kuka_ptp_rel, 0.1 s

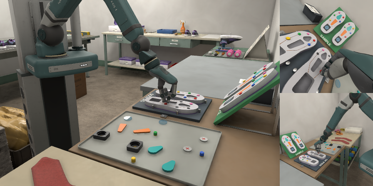R joints -26 36 111 -2 -2, 559 262 52, -1 -3 -100, 88 47 -2, 0, tips 16 39 125, 17 54 126, 7 43 74. Torso joints 624. Camera 1171 -352 388, -74 58 -34, 62 79 0

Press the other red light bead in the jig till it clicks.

PTP_REL {A1 0.05, A2 0.57, A3 -0.15, A4 -0.30, A5 0.43}
GRIP(0.1)
SET_thumb({thumb_x 0.0, thumb_y 1.4, thumb_z -0.4})
SET_index({index_x 0.0, index_y -2.1, index_z -1.2})
